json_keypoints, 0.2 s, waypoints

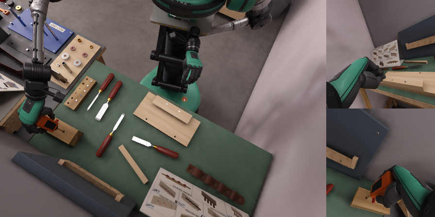R 645 -371 1028, 13 6 -99, 93 -36 10, 35, tips 6 16 123, 20 65 125, 5 68 126, -14 61 122, -28 61 109. L 286 81 944, 72 -7 -69, -66 -38 -64, 0, tips 13 -49 121, 22 -49 125, 3 -49 124, -13 -51 122, -28 -53 110. Base. Camera 714 62 1732, -33 -5 -94, -25 97 4
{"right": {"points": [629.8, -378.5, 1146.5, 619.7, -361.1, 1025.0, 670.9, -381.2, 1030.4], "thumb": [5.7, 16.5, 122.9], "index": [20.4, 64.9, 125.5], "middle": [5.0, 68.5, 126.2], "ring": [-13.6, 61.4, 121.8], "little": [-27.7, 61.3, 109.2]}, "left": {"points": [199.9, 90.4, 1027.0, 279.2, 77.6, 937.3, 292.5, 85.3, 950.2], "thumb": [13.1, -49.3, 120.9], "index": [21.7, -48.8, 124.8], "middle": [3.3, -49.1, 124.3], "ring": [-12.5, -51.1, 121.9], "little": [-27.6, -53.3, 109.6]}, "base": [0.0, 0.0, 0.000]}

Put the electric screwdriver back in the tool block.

{"right": {"points": [628.6, -378.2, 1122.6, 624.9, -363.5, 1001.8, 662.7, -378.3, 1005.7], "thumb": [11.6, 56.2, 110.3], "index": [19.6, 41.3, 116.3], "middle": [4.1, 53.0, 120.6], "ring": [-12.1, 56.4, 120.0], "little": [-27.6, 61.3, 109.2]}, "left": {"points": [199.5, 90.6, 1026.8, 278.9, 77.8, 937.1, 292.1, 85.4, 950.0], "thumb": [20.6, -79.7, 100.6], "index": [18.2, -28.0, 113.2], "middle": [4.7, -39.0, 118.6], "ring": [-12.5, -51.6, 122.0], "little": [-27.5, -53.3, 109.6]}}
